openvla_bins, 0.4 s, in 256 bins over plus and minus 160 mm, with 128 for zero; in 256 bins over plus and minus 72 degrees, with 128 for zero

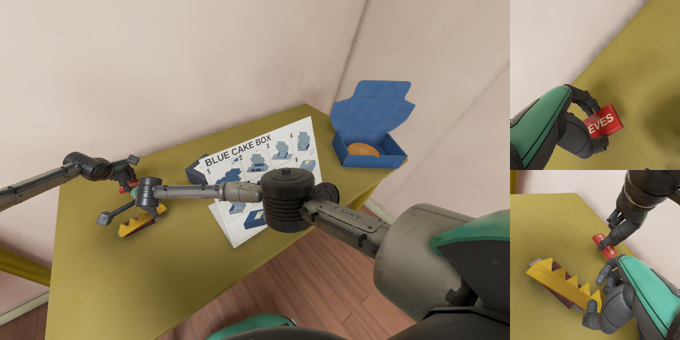R -352 129 625, -8 66 75, -71 -57 42, 16, tips 17 25 107, 17 69 108, 6 44 74, -10 40 66, -21 39 60. L -459 52 687, -1 70 71, 34 67 -66, 40, tips 15 -19 124, 24 -73 125, 6 -74 125, -10 -43 56, -22 -42 51. Base. Head -18 42. Camera 591, 2 -71 -71

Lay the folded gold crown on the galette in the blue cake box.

134 132 141 128 128 128 77 128 126 128 128 131 128 128 128 128 128 128 128 128 128 128 128 128 128 128 128 128 66 128 128 128 128 128 128 128 128 128 128 128 128 128 128 128 128 128 128 128 128
